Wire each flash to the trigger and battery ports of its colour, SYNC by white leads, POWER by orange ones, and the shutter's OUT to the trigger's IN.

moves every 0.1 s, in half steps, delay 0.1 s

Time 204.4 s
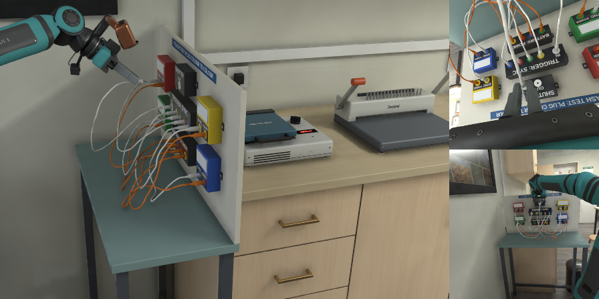C524 R452618632574564520474500597010

R572534532500488500500
R549526517
R521510506
hold
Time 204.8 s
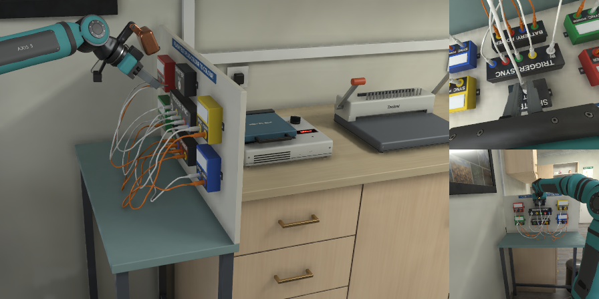C524 R463624638572565526466500594010

hold
R499498497
hold
hold
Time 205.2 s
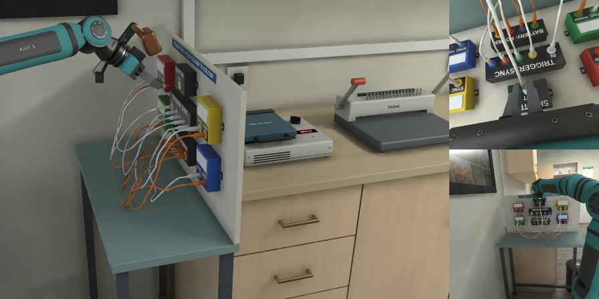C524 R463624638572565526466500594010

hold
hold
hold
R517498506
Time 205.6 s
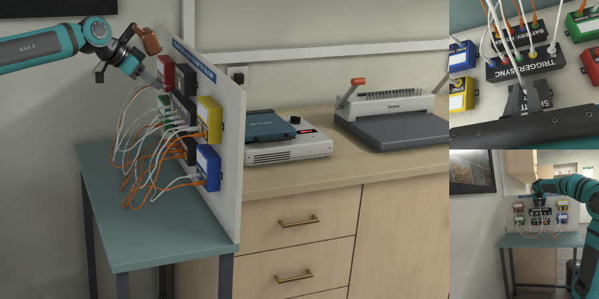C524 R463624638572565526466500594010

R533498514
R537500516
R526500510
R516496504
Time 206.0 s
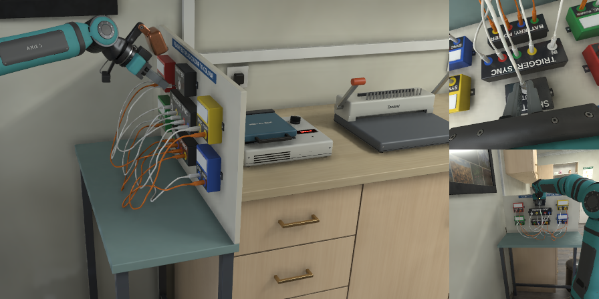C524 R469624641572565526466501594010

R514496503
R523498508
R530498511
R524498509
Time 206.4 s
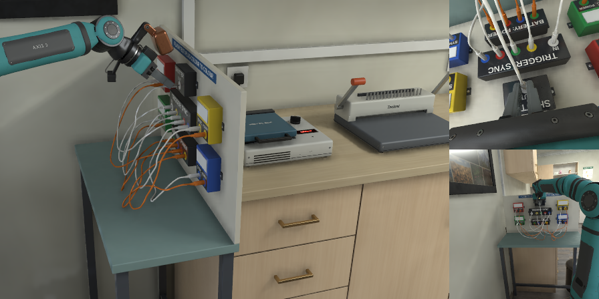C524 R472624642571565526466500594010

hold
R504498501
R496498499
R495498496
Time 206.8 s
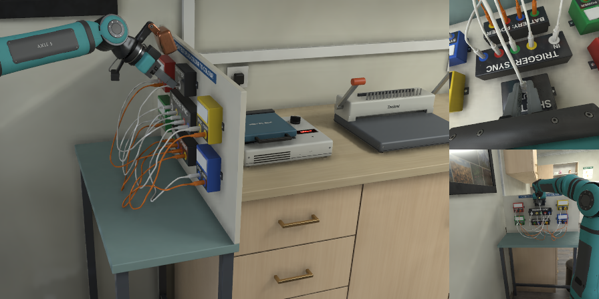C524 R473624642571566525466501594010

R495498496
hold
hold
hold
R497498497500500500510
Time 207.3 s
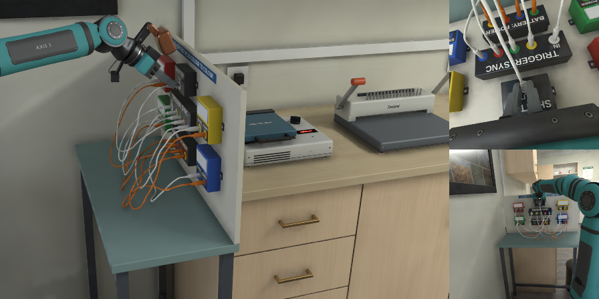C524 R473624642572564526466500594010

R498498499
hold
R494494498
R474472489
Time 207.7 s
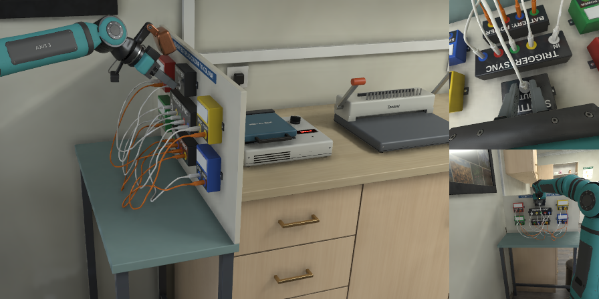C524 R473624642572564526466500594020

R448448479500500500540
R424440470500500500540
R408448467500500500540
R398458463500500500540
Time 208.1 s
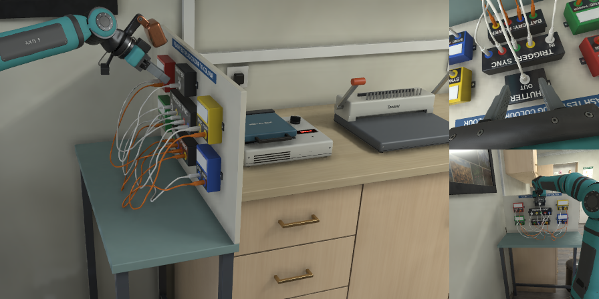C524 R463616638572564526466500594071

R395464462502500501529
R394470459
R392476459
R390480458
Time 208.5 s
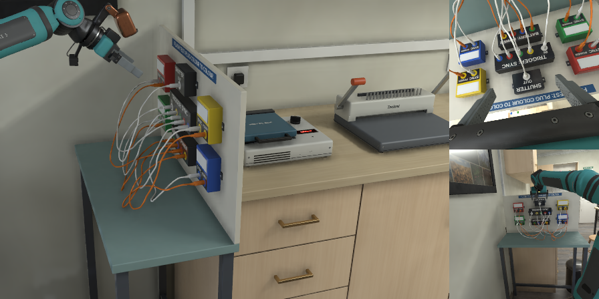C524 R446610632572564526466500594110

R397486463
R431492473
hold
R494500498
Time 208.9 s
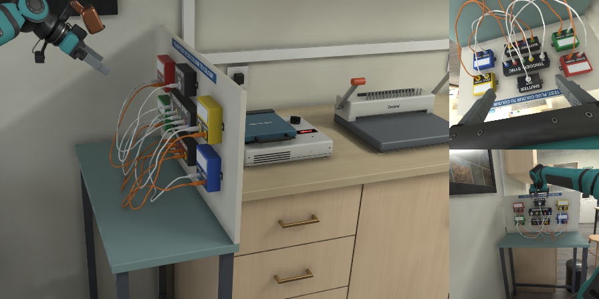C524 R427607625572564526466500594110

hold
hold
hold
hold
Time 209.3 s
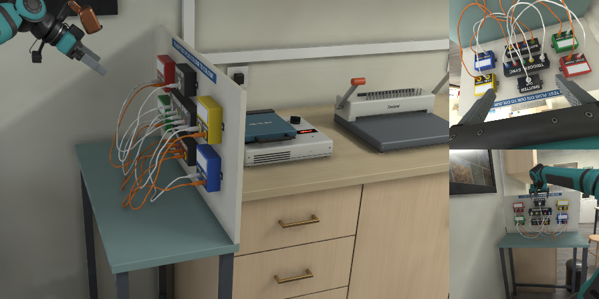C524 R427607625572564526466500594110

hold
hold
hold
hold
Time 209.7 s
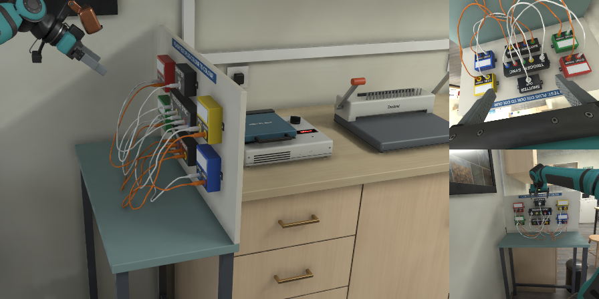C524 R427607625572564526466500594110

hold
hold
hold
hold
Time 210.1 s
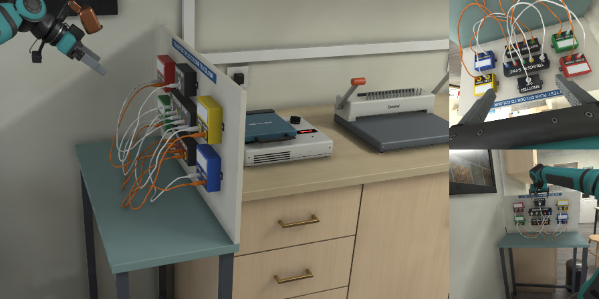C524 R427607625572564526466500594110

done
